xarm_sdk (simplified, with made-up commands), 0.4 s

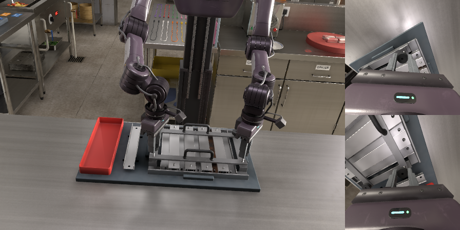R 572 -165 87, 0 0 -100, 92 -39 0, 28. L 571 135 89, 1 0 -100, 84 -55 0, 29. Base. Camera 1433 -131 739, -85 2 -52, -2 100 7
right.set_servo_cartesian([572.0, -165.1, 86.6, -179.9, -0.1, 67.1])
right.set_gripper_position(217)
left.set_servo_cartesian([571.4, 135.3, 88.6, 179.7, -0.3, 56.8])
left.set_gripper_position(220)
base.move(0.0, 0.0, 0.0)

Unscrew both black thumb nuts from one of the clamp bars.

right.set_servo_cartesian([529.8, -167.0, 64.7, -179.8, -0.1, 13.5])
right.set_gripper_position(0)
left.set_servo_cartesian([528.5, 135.2, 65.6, 180.1, 0.0, 11.9])
left.set_gripper_position(0)
base.move(-0.1, -0.2, 0.0)
